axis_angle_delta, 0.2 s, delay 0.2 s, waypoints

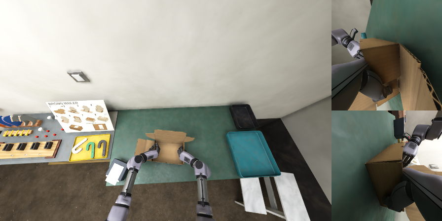R 373 -112 29, 71 4 -70, -4 100 1, 4, tips 13 41 123, 22 60 124, 5 61 125, -12 61 122, -31 61 109. L 374 114 36, 85 -1 -52, 11 98 15, 0, tips 15 -38 124, 21 -55 127, 5 -52 124, -11 -47 121, -29 -49 110. Base. Head 8 62. Camera 224 9 952, 47 6 -88, 14 -99 0

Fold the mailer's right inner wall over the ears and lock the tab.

right position: -0.2 0.2 -0.2; rotation: 0.22 0.51 0.83 0.2; gripper: 0.0; thumb: 0.3 1.3 -0.5; index: 0.0 -0.5 -0.2; middle: 0.0 -0.3 -0.1; ring: 0.0 -0.2 -0.2; little: 0.0 -0.1 0.1
left position: -0.4 0.7 2.6; rotation: -0.53 0.84 0.10 8.7; gripper: 1.1; thumb: -0.1 0.7 -0.1; index: 0.1 -0.9 -0.1; middle: 0.0 -0.8 0.0; ring: -0.1 -0.8 0.0; little: -0.2 -1.0 0.0
base: 0.0 0.0 0.0
head: 0.9 0.1
